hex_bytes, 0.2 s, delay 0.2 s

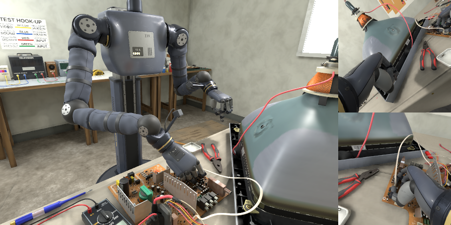R 95 401 524, 40 87 29, 61 -1 -79, 3, tips 19 34 105, 19 58 108, 7 45 62, -10 43 56, -22 42 51. L 240 305 786, 18 95 -27, -48 32 81, 0, tips 21 -44 80, 18 -47 124, 6 -44 75, -10 -40 66, -22 -39 60. Base. Camera 1108, 1 34 94, 100 -2 0

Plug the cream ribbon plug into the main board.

82A80C7C9800800800FFF800800800800800800800800800800800800800800800800800800800800800FF9800800800800800800800800800800800800800800800800800800
